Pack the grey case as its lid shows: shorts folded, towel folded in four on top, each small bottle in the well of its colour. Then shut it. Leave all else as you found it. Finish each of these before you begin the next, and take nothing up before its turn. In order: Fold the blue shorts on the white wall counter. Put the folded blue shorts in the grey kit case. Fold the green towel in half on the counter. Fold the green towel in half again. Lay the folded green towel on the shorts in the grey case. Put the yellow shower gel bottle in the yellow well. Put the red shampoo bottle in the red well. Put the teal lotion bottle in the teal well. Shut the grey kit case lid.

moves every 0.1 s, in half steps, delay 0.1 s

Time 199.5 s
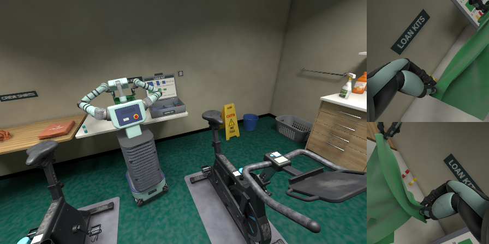C528 R333633720484598515431478569000t511532605i518545605m503544607e413639716 L278633703502598521498521402000t511469605i519459605m502458606e228625623

R493460517508488507500 L495460517511510500500
R493462517508488507500e474520507 L495462517511510500500
R492470514507492505500e469518507 L496470516510508502500
R494478510505494504500e479512505 L496478509508506501500
L499486502
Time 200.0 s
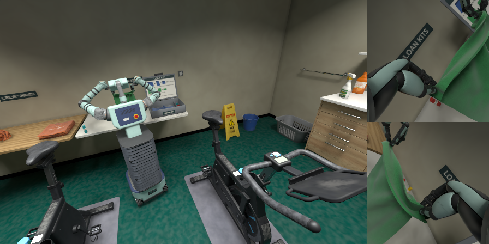C528 R331624725477596519427470561000t512532605i518545605m503544607e408641717 L277624709503595530489530405000t511469605i519459605m502458606e229625625

R501494498
R501494496502500501500
hold
hold
hold
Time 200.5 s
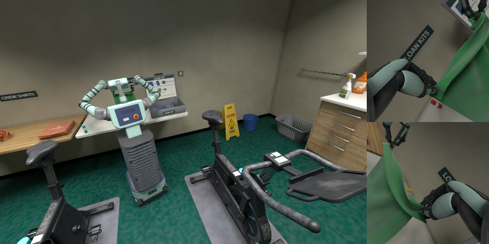C528 R331623726476595520426469560000t512532604i518545605m503544607e407642717 L277623709504595531489531406000t511469605i519459605m502458606e230625625

R501498498 L501498498
L503498499
R501496498
L501496498
hold
